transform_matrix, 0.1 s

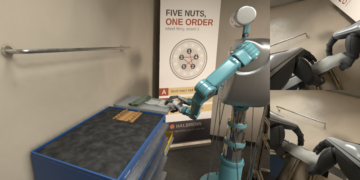R 491 19 954, 73 43 -52, 58 0 82, 53, tips 15 14 124, 21 81 126, 4 82 125. L 491 96 953, 74 -41 -52, -58 -1 -82, 58, tips 15 -11 125, 21 -83 126, 4 -83 125. Base. Camera 181 1424 1439, 40 -88 -24, -91 -42 -1
right matrix: -0.356 0.579 0.734 0.491 0.901 0.004 0.434 0.019 0.248 0.816 -0.523 0.954; gripper: 0.053; thumb: 0.015 0.014 0.124; index: 0.021 0.081 0.126; middle: 0.004 0.082 0.125
left matrix: -0.333 -0.579 0.744 0.491 -0.910 -0.007 -0.414 0.096 0.245 -0.815 -0.525 0.953; gripper: 0.058; thumb: 0.015 -0.011 0.125; index: 0.021 -0.083 0.126; middle: 0.004 -0.083 0.125
base: 0.000 0.000 0.000

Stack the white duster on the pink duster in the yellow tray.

right matrix: -0.356 0.578 0.734 0.488 0.901 0.004 0.434 0.019 0.248 0.816 -0.522 0.955; gripper: 0.045; thumb: 0.016 0.023 0.123; index: 0.021 0.075 0.125; middle: 0.004 0.080 0.125
left matrix: -0.334 -0.579 0.744 0.487 -0.910 -0.007 -0.414 0.096 0.245 -0.815 -0.525 0.955; gripper: 0.050; thumb: 0.015 -0.015 0.125; index: 0.021 -0.079 0.126; middle: 0.004 -0.078 0.125
